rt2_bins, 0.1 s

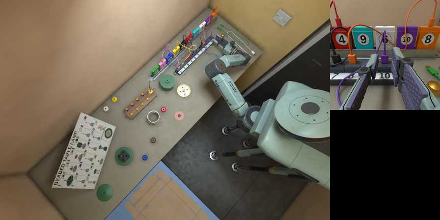R 635 -485 76, 96 -26 -13, -26 -97 -1, 24. Base. Camera 563 445 1440, 10 -21 -97, -87 -49 1

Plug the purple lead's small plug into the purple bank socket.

0 120 132 132 136 140 128 206 128 128 128
